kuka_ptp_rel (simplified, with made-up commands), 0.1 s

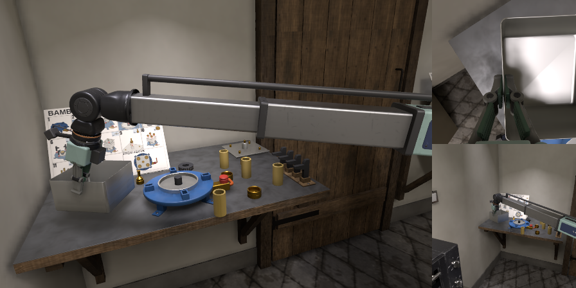R joints 23 96 282 260 -1 -76 5, 1035 -430 122, 31 -15 -94, -47 -88 -1, 3. Torso joints 537. Base. Camera 891 293 430, -29 -90 -31, -95 32 -5

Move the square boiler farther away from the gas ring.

PTP_REL {A1 0.19, A2 -0.21, A3 2.6, A4 2.6, A5 1.30, A6 0.16, A7 -3.72}
GRIP(0.0)
